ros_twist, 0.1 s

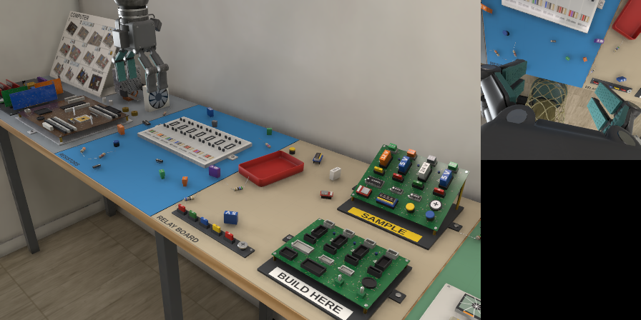R 633 8 247, 1 0 -100, 0 -100 0, 112. Base. Camera 93 -844 556, 63 62 -46, 70 -71 0

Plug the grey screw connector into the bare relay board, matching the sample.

twist: {linear: {x: 0.000, y: 0.000, z: 0.000}, angular: {x: 0.00, y: 0.00, z: 0.00}}
gripper: {position: 0.112}
cmd_vel: {linear: {x: 0.230, y: -0.002}, angular: {z: -0.17}}
